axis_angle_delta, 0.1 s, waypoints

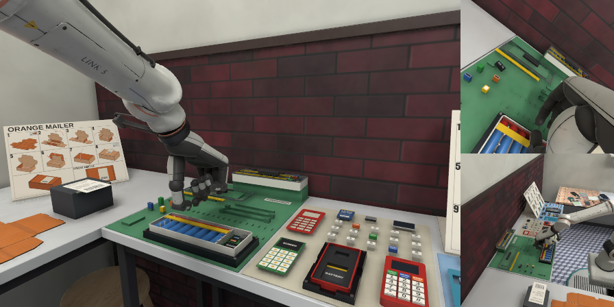R 578 143 52, -6 0 -100, 100 0 -6, 0, tips 25 50 154, 26 82 156, 9 61 104, -14 57 93, -30 55 84. Base. Camera 97 -271 309, 83 53 -20, 53 -85 -3

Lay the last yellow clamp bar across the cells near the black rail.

position: 8.1 5.3 -0.1; rotation: -0.05 0.61 0.79 0.6; gripper: 0.1; thumb: 0.0 0.0 0.1; index: 0.0 0.2 0.1; middle: -0.1 0.0 0.1; ring: 0.0 0.0 0.1; little: 0.1 0.0 0.0
base: 0.0 0.0 0.0
